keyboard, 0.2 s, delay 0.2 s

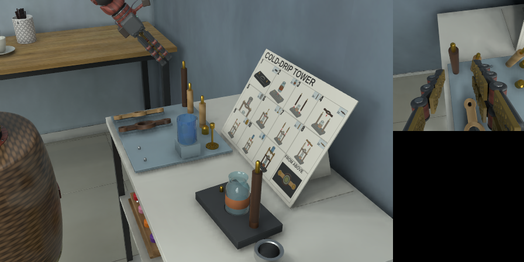R -123 448 1351, 61 78 15, 26 -1 -96, 42. Base. Camera 664, -1 48 88, 100 2 0

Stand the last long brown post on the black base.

> d1
